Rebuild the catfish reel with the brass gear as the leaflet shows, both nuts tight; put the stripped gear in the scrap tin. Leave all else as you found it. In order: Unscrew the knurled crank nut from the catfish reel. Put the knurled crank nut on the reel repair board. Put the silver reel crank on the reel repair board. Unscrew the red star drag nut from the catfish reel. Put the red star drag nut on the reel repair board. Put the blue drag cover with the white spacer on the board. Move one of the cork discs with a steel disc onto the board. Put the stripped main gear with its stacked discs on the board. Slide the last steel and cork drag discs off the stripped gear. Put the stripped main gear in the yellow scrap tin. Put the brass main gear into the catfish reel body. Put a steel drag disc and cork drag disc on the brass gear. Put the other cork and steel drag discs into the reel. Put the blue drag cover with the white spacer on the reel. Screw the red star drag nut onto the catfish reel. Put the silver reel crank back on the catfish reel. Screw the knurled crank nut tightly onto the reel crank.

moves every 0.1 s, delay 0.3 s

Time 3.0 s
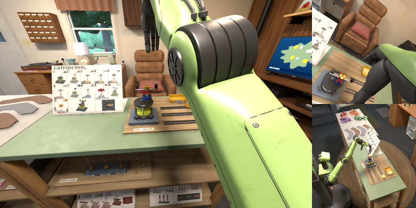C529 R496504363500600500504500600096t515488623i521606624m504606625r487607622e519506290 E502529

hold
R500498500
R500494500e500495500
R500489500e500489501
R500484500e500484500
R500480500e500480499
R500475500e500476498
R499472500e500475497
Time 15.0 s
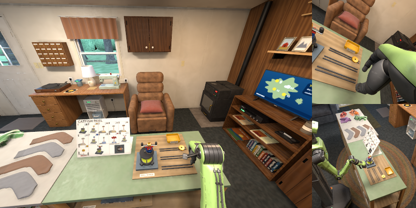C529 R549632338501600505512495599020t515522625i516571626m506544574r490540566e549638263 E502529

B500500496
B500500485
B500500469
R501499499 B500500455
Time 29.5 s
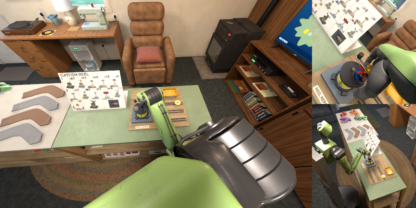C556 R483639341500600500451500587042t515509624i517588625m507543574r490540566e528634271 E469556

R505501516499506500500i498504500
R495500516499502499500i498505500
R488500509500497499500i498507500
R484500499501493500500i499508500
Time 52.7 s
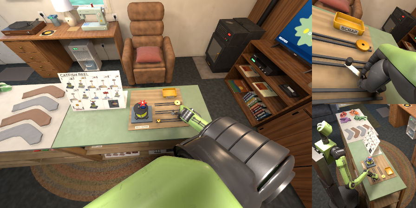C556 R547683348487599504535500594006t515531624i516562626m507543563r490542556e587617264 E469556

R500479500500507500500t500497500i499504500m500499507r500499505
R500469500500512500500t500488501i499512500m500499505r500499505
R498463500499515499500t500481501i500519500r500499506
R495459500499517498500t500484500m500500502
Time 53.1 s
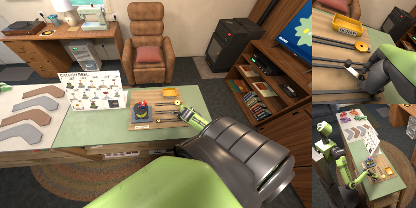C556 R547680348487599505538500592010t515529624i515565626m507544564r490541558e587616264 E469556

R492457500499517498500m500501505
R486454501499512498500
R481454501498506498500m500501504r500500501
R475459501498497498500
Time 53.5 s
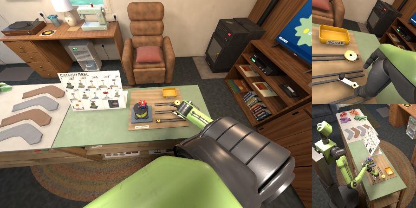C556 R546663348490599507558500581036t515512625i515583626m507543570r490540565e588615269 E469556

R471466502498488498500
R470474502499483498500
R471482501499482499500
R472488501499482499500
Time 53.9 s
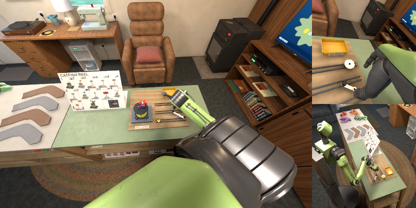C556 R537645349493600505561500579040t515510624i515584626m507544574r490540566e580619278 E469556

R472491501499482499500
R471492501500482499500
R470494501500483500500
R470496501500483499500
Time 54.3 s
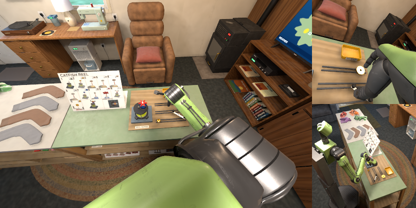C556 R524637349494600502537500593040t515510624i515584626m507544574r490540566e569624282 E469556

R469497501500482499500
R468498501500482499500
R468499500500482499500
R467499500500483499500
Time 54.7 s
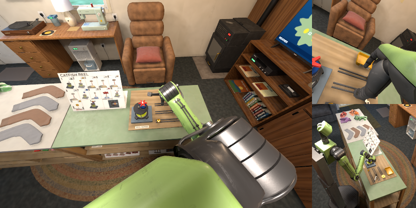C556 R512635350496600500511500599040t515510624i515584626m507544574r490540566e557628283 E469556

R466500500500483499500
R465501501501483499500
R465502501501483499500
R467502500500484499500
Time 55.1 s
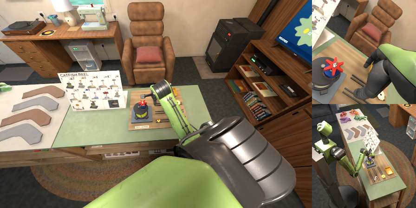C556 R498634351498600499484501599040t515510624i515584626m507544574r490540566e543631283 E469556

R471502500500487499500
R482501500501492500500
R494500499
hold
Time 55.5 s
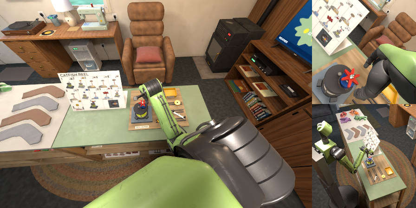C556 R483635351500600499460501592040t515510624i515584626m507544574r490540566e528631282 E469556

hold
R507503496500503500500
R515507492500505500500
R520512490500505500500
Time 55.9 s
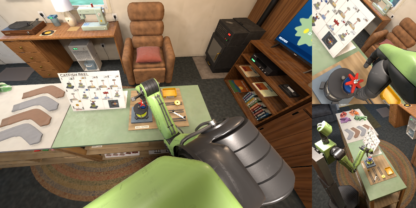C556 R480635352500600500456500590040t515510624i515584626m507544574r490540566e524631282 E469556

R520516489500505500500
R514519492500504500500
R507519496
R499512500
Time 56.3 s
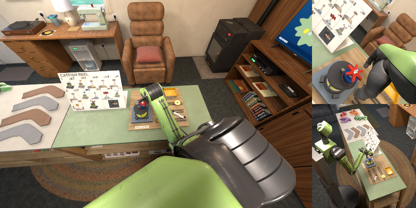C556 R487639348500600500462500592040t515510624i515584626m507544574r490540566e530632278 E469556

R494504502500498500500
R493500503
R492500504500498500500
R489500504500496500500
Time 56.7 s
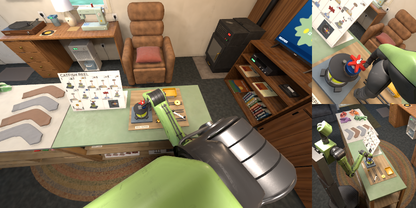C556 R489645347500600500464500593039t515510624i515584626m507544574r490540566e536634272 E469556

R485500503500495500500
R485500499500494500500
R487499494500494500500
R490499489500494500500i501501500
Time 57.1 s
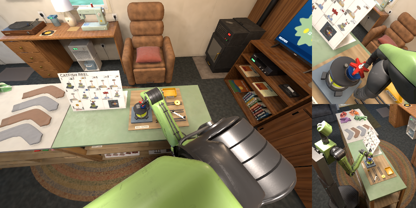C556 R485645348500600500459500591039t515510624i514583626m507544574r490540566e532633274 E469556

R493499486500494500500
R497500484500496500500
R502500483499498500500i501498500
R507500485i501497500
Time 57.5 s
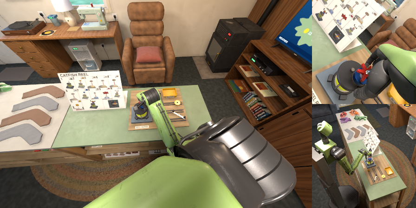C556 R480645345500600500452500587041t515510624i514586625m507544574r490540566e527633272 E469556

R510500488500501500500i501495500
R513500492500503500500
R516500496500505500500i500494500
R515500502500506500500i499495500
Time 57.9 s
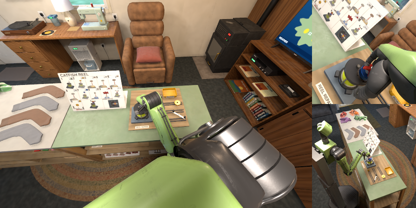C556 R482645339500600500449500586042t515510624i516588625m507544574r490540566e528634267 E469556

R513500507500507500500i499496500
R509500511500506500500
R506500515500505500500i498500500
R501499516500504500500i498502500
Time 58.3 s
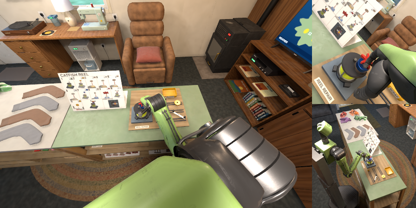C556 R488645338500600500456500590038t515510624i517582625m507544574r490540566e533635265 E469556

R497499516i498504500
R493500515i499506500
R489500512500498500500i499507500
R486500507500496500500i500507500
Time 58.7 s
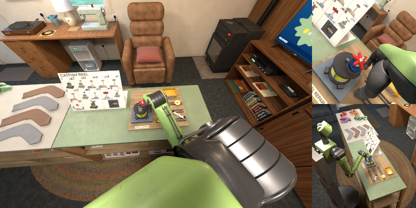C556 R489645344500600500462500593036t515510624i515579625m507544574r490540566e536634270 E469556

R484500502500495500500i501506500
R485500497500494500500
R487500492500493500500
R491500488500494500500
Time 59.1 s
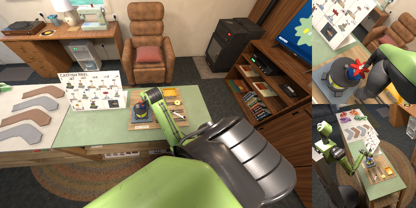C556 R485645348500600500459500591039t515510624i514584625m507544574r490540566e531633274 E469556

R495500485500495500500i501499500
R500499484500497500500i502497500
R504499484500498500500i502496500
R508500486500500500500i501495500
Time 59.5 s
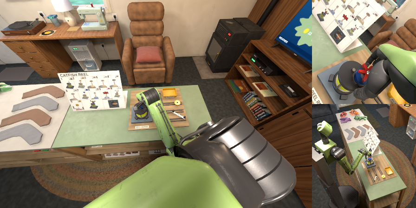C556 R480645345500600500451500587042t515510624i514589625m507544574r490540566e527633272 E469556

R512500489500502500500i500494500
R514500493500504500500i500494500
R515500498499506500500i499494500
R514500504499507500500i499495500
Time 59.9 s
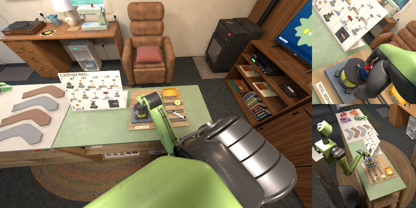C556 R483645339500600500450500586042t515510624i516588625m507544574r490540566e528634266 E469556

R512500509500506500500
R508500513500506500500
R505499516500505500500i499501500
R500500517i499503500
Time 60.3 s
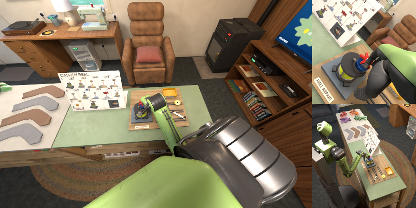C556 R488645338500600499457500590038t515510624i516581625m507544574r490540566e534635265 E469556

R495500516500501500500i498505500
R491500513500499500500i499506501
R488500510500498500500i499507501
R491500506500498500500i500506500
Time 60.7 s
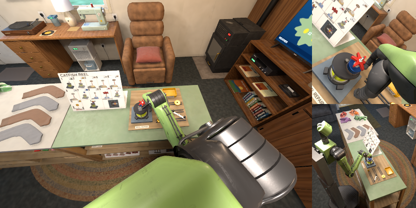C556 R489645345500600500462500593037t515510624i515579625m507544574r490540566e535634271 E469556

Ri501505500
R499500500
hold
Ri501501500
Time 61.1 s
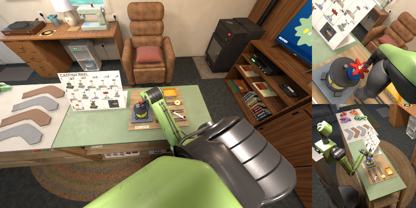C556 R486645348500600500460500592039t515510624i514584626m507544574r490540566e532633274 E469556

R498500500
R493500499500497500500
R488500498500495500500i501500499
R487500495500494500500
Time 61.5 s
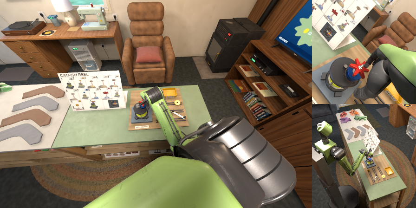C556 R486645348500600500460500592040t515510624i514586626m507544574r490540566e532633274 E469556

R488499491500494500500
R492499487500494500500i501499500
R496500484500495500500
R501500483i501497500
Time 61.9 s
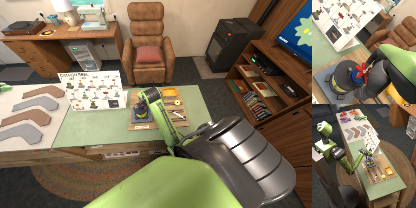C556 R482645347500600500454500589041t515510624i515586625m507544574r490540566e528633273 E469556

R506500484i501496501
R510500487500501500500i501495501
R513500491500503500500i500494501
R514500496500504500500i500494500
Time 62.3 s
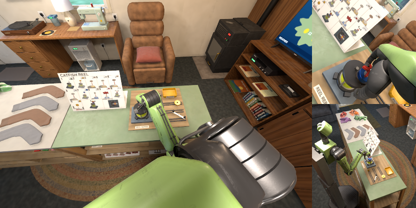C556 R481644341500600500449500586041t515510624i515588625m507544574r490540566e527634268 E469556

R514500500499505500500i499495500
R513500505499507500500
R511500510500507500500
R507500514500505500500
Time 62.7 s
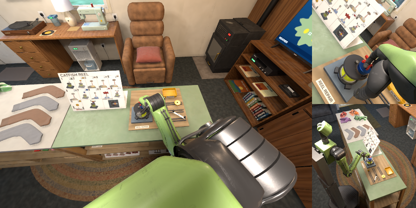C556 R486644338500600500453500588039t515510624i516583626m507544574r490540566e531635265 E469556

R503499516500504500500i498502500
R498499517i498504500
R494500516
R490500512500499500500i499506499
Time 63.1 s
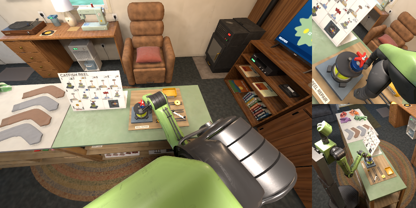C556 R490644342500600500461500592037t515510624i516579626m507544574r490540566e535634268 E469556

R487500508500497500500i500507499
R485500504500495500500
R485500499500494500500i501505500
R487500494500494500500i502503500
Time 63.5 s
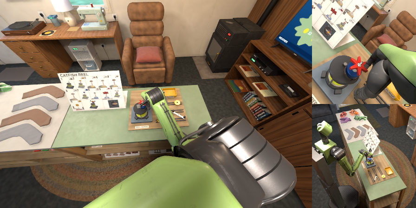C556 R487644348500600499461500592038t515510624i514582625m507544574r490540566e533633274 E469556

R490500490500494500500
R493500486500495500500i502499501
R497500484500496500500
R502499483500497500500i501496501
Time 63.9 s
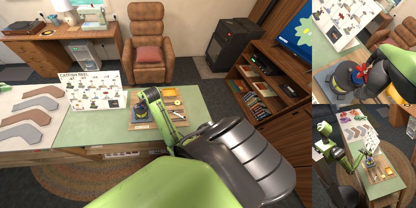C556 R481644347500600500454500589041t515510624i514588625m507544574r490540566e528633274 E469556

R506499484500499500500
R510500488500501500500i501494500
R513500492500503500500i500493500
R515500497500505500500
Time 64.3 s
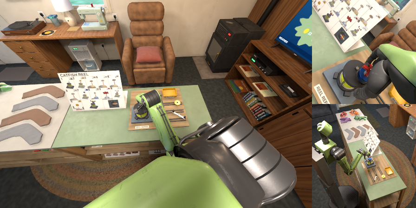C556 R481644340500600500449500586042t515510624i515589625m507544574r490540566e527634268 E469556

R515500501500506500500i499494500
R513500507500507500500
R510500511500507500500
R506500514500505500500i498501500
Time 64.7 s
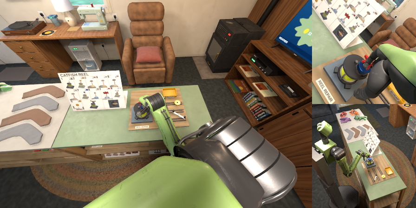C556 R486644338500600500454500589039t515510624i516584626m507544574r490540566e532635265 E469556

R501499516500504500500
R497500516i498504500
R493500515i499505500
R489500512500498500500i499506500
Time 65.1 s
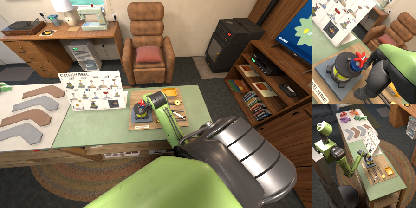C556 R490644342500600500461500592037t515510624i515579625m507544574r490540566e536634269 E469556

R486500508500496500500i500507500
R486500502500495500500i501504500
R487500499500494500500t500505500i501496500
R491500500i501489500
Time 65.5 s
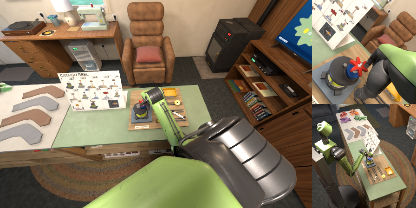C556 R486644348500600500461500592039t515510624i514584625m507544574r490540566e532633274 E469556

R496500503t500505500
R498501505t500504500i501500500
R498501505i500503500
R498500505t501503500
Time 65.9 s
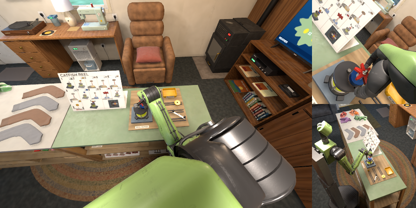C556 R482644349500600500455500589033t515514624i515579626m507544574r490540566e528633275 E469556

R498500505500501500500t501500500i500497500
Rt501505499i501491499m500500499r500500499
Rt500502500i500495500m499500500r499500500
Rt500504500i500497500r499500500
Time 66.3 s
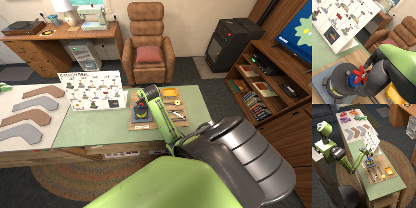C556 R481644351500600500456500590030t515517624i515581626m507544574r490540566e527632277 E469556

Rt500509499i500492499m500500498r500500498
Rt499500500i500498500m500499500r501500500
R499501500t500500501i500498500m500500501
Rt500502501i500497501
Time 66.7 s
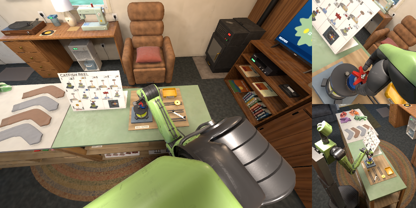C556 R481644351500600499456500590023t515521624i515574625m506544574r489540566e527632277 E469556

Rt500503500i499496500
Rt500505500i499495500
Rt500502500i500498500
Rt500507499i501493499m500500499r500500499
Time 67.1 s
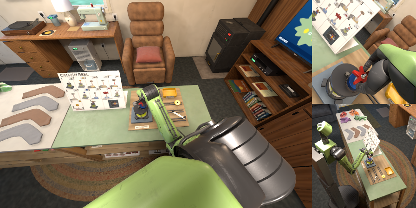C556 R481645351500600500456500590018t515524625i516570626m506544574r490540566e527632277 E469556

Rt501510497i502490497m500500497r500500497
Rt501508498i501492498
Rt501509498i501491498m500500497r500500497
Rm500500497r500500497
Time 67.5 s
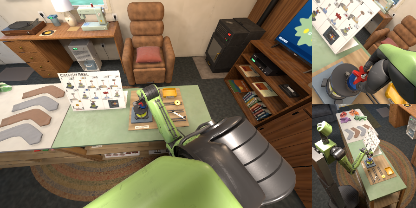C556 R481645351500600499456500590015t515526625i515567626m506544574r490540565e527632277 E469556

Rm500500497
Rt501509498m500500497r500500497
Ri501492498m500500497
R500499500i501492498m500500497r500501497
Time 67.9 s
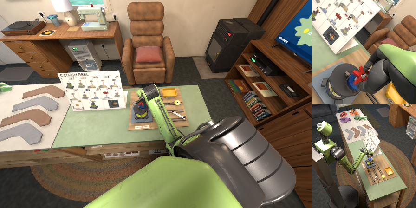C556 R481645351500600499456500590013t515527624i516566625m506544570r490540561e527632277 E469556

R500498500t502509498i501491498m500500497
R500497500m500500497
R500497500t501509498r499501499
R499493500m500501498
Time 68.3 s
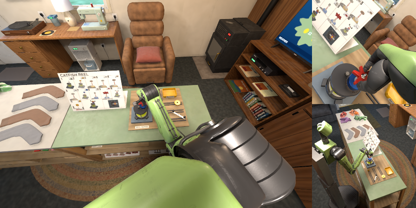C556 R481644351500600499456500590011t515528624i516565625m506544566r490541558e527632277 E469556

R499487500i501490497r500501499
R500483500r500501499
R500483499
R500488500
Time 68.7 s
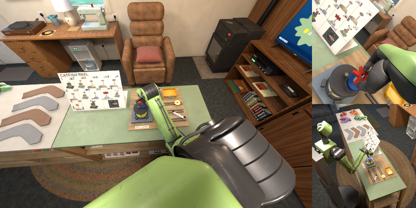C556 R480642351500600500456500590013t515527624i515566626m506545563r490542557e526632278 E469556

hold
hold
hold
R511498496500504500500
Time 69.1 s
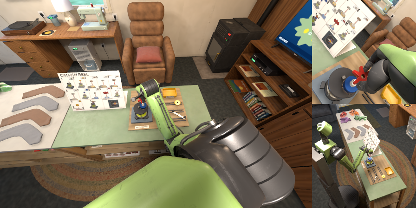C556 R481636351500600500456500590013t515527624i515565625m506545563r490543556e524631281 E469556

R524497491500508500500
R536498487500512500500
R542500486500515500500
R545505485500517500500t501511497i502489497
R545512484500517500500t501513497i502487497
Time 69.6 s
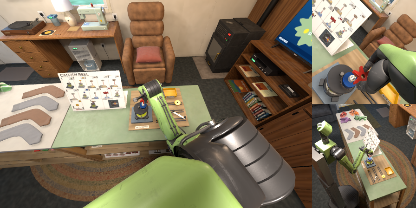C556 R486635349500600500462500592013t515527624i515565625m506545563r490543556e529632280 E469556

R542523486500514499500i502487496
R536533488500510499500
R527542491
R519548493500500500500
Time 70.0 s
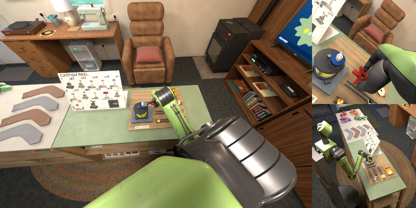C556 R504638342499600500485500599013t515527624i515565625m506545563r490543556e550632274 E469556

R512551496500496500500t501515496i502486496
R507551497500494500500t501516495i502485495
R504546498500494500500t501517495i502484495
R502541499500494500500
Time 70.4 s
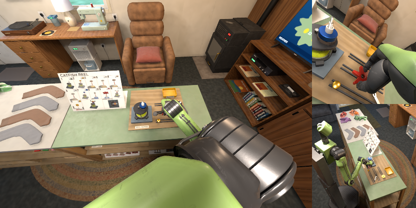C556 R517656338500600500493500600013t515527624i515565625m506545563r490543556e568628262 E469556

R500532500500495500500
R500523500
R500511500
hold
